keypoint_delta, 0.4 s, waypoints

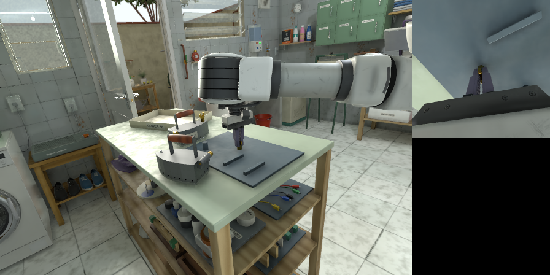R 91 330 774, 0 100 0, -90 0 -44, 7. Base. Camera 365, -4 35 93, 99 11 0

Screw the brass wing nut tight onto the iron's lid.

R500488500494500497506500503
